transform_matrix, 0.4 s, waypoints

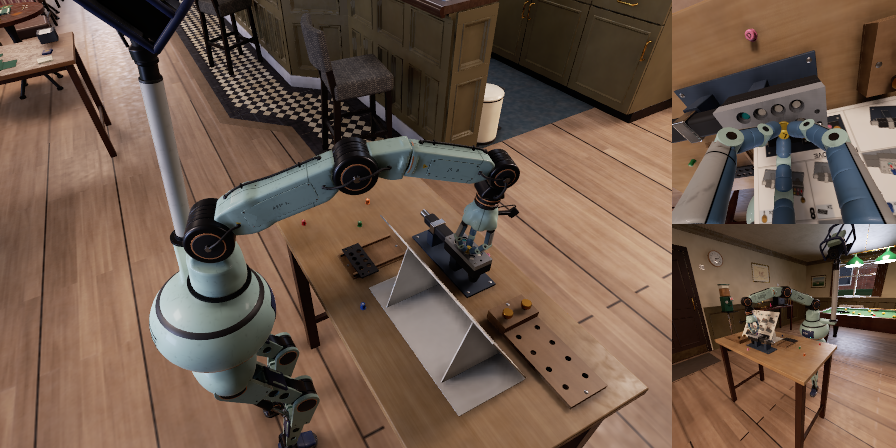R 594 -212 126, -16 4 -99, -69 -72 8, 9, tips 0 -12 146, 11 7 146, -11 6 146. Base. Camera -30 -849 1003, 27 69 -67, 90 -42 -8
matrix: 0.702 -0.694 -0.159 0.594 -0.698 -0.715 0.038 -0.212 -0.140 0.084 -0.987 0.126; gripper: 0.009; thumb: 0.000 -0.012 0.146; index: 0.011 0.007 0.146; middle: -0.011 0.006 0.146
base: 0.000 0.000 0.000

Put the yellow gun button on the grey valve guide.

matrix: 0.707 -0.688 -0.164 0.594 -0.693 -0.720 0.033 -0.212 -0.141 0.091 -0.986 0.133; gripper: 0.000; thumb: 0.000 -0.005 0.142; index: 0.002 0.001 0.140; middle: -0.001 -0.001 0.141
base: 0.000 0.000 0.001
